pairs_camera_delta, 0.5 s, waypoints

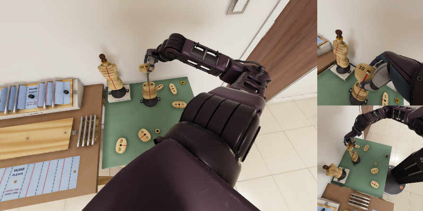R -54 -180 594, -40 55 73, -28 -84 47, 32, tips 13 9 105, 13 68 105, 5 38 52, -8 36 47, -18 35 43. Base. Head -49 61. Camera 731, 0 -49 -87

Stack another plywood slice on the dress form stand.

position x=+0 y=+28 z=+50 rotation rx=+0.0 ry=+0.5 rz=+1.1 grip=-15 thumb thumb_x=+1 thumb_y=+16 thumb_z=-2 index index_x=+1 index_y=-16 index_z=-3 middle middle_x=+0 middle_y=+0 middle_z=+1 ring ring_x=+0 ring_y=+0 ring_z=+0 little little_x=+0 little_y=-1 little_z=+1 | base forward=+0 left=+0 turn_left=+0.0 | head pan=+0.1 tilt=+0.0
